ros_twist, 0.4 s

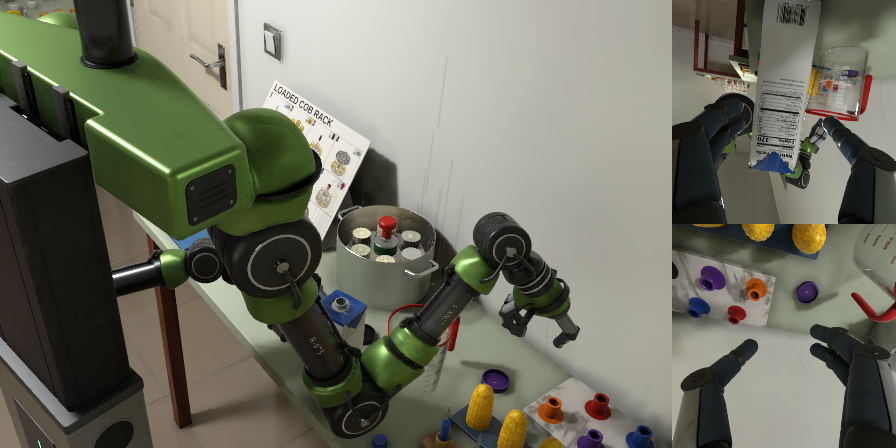R 524 -420 1065, 34 6 -94, -17 98 0, 58, tips 0 -38 146, 12 36 147, -12 37 146. L 313 -86 1004, 6 -95 -32, 100 8 -5, 88, tips 0 53 146, 12 -52 147, -12 -52 147. Base. Camera -380 -765 1902, 61 55 -57, 69 -72 3

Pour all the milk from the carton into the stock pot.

right_twist: {linear: {x: 0.000, y: 0.001, z: 0.000}, angular: {x: 0.00, y: 0.00, z: 0.00}}
right_gripper: {position: 0.058}
right_thumb: {thumb_x: 0.000, thumb_y: 0.000, thumb_z: 0.000}
right_index: {index_x: 0.000, index_y: 0.000, index_z: 0.000}
right_middle: {middle_x: 0.000, middle_y: 0.000, middle_z: 0.000}
left_twist: {linear: {x: -0.003, y: 0.044, z: 0.013}, angular: {x: 0.00, y: 0.00, z: 0.00}}
left_gripper: {position: 0.089}
left_thumb: {thumb_x: 0.000, thumb_y: 0.000, thumb_z: 0.000}
left_index: {index_x: 0.000, index_y: 0.000, index_z: 0.000}
left_middle: {middle_x: 0.000, middle_y: 0.000, middle_z: 0.000}
cmd_vel: {linear: {x: 0.000, y: 0.000}, angular: {z: 0.000}}
